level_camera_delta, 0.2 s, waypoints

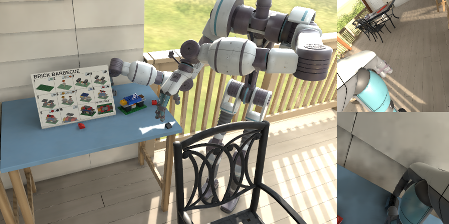R -338 1013 1784, -2 100 6, -35 -6 94, 13, tips 24 34 134, 26 81 137, 8 54 93. L 47 677 1041, 0 100 0, 54 0 84, 119, tips 21 13 152, 30 -130 154, 6 -130 154. Base. Camera 1803, 4 56 83, 100 -7 0

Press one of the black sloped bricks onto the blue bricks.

R500501500500500500487t501502497i502494495m500499497 L500500500 B500500500
